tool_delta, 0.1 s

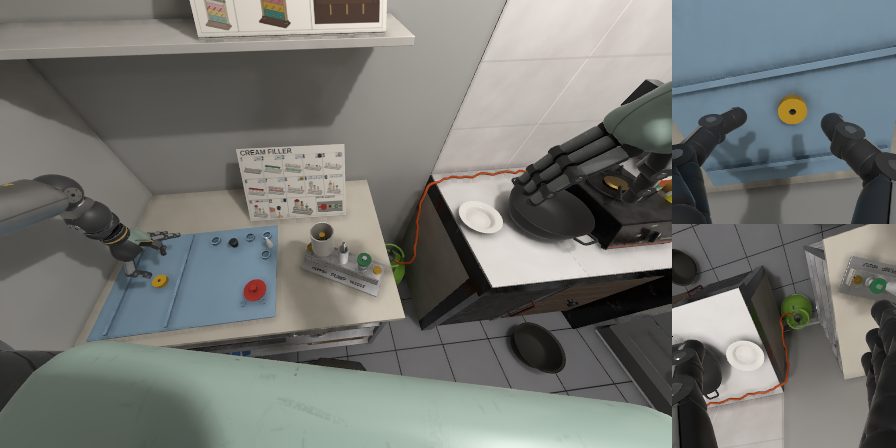R 377 243 246, 0 100 0, -99 0 10, 126, tips 0 -75 145, 23 74 147, 0 74 147, -23 74 147. L -572 641 327, 1 100 0, -13 0 -99, 60, tips 0 40 145, 23 -102 129, 0 -38 147, -23 -103 129. Base. Camera 1603, 0 80 60, 100 0 0

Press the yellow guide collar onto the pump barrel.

R500500500t500500500i500500500m500500500r500500500 L459510523500499498501t500500500i500500500m500500500r500500500 B500500500
